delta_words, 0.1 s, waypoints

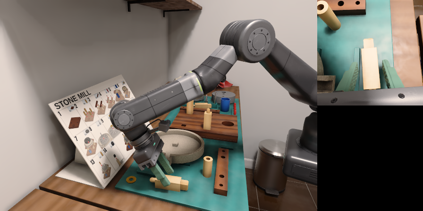R 18 406 491, 52 84 -14, -25 0 -97, 44. Camera 1258, -1 35 94, 100 2 0

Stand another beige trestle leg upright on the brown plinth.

R down 10 tipaway 1
